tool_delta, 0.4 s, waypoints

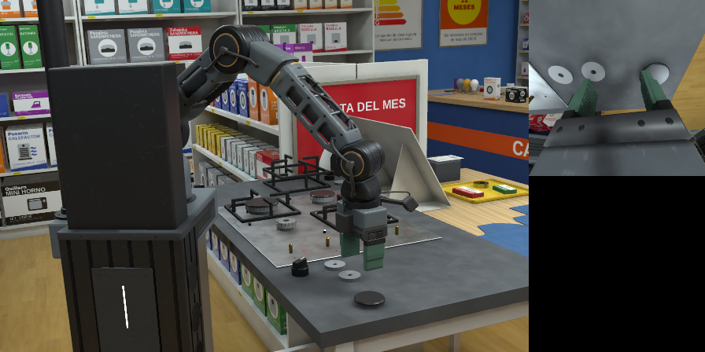R 168 407 1060, 0 100 1, 40 1 -91, 69. Base. Camera 470, -1 22 98, 100 5 0

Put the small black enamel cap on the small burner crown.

R472567504499500500499 B500500500
